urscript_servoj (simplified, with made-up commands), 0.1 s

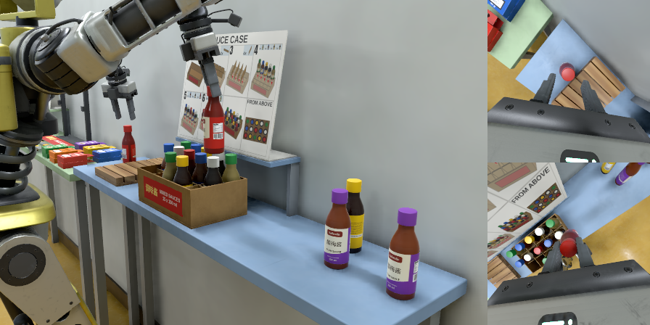R joints 134 51 -109 126 -74 89 -87, 364 -200 317, 24 -10 -97, -39 -92 0, 28. L joints 118 79 -121 98 -97 76 -131, 448 470 187, 23 13 -97, 49 -87 0, 50. Torso joints 429. Base. Camera -213 -1031 390, 61 76 -23, 78 -62 0
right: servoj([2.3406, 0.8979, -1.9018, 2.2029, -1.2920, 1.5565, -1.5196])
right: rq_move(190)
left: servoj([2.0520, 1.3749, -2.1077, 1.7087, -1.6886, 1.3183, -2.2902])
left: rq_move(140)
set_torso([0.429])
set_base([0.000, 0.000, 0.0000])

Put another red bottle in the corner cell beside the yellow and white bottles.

right: servoj([2.3800, 0.7864, -1.8886, 2.2366, -1.2171, 1.5354, -1.3118])
right: rq_move(213)
left: servoj([2.0500, 1.3751, -2.1088, 1.7092, -1.6893, 1.3152, -2.2894])
set_torso([0.430])
set_base([0.000, 0.000, -0.0001])
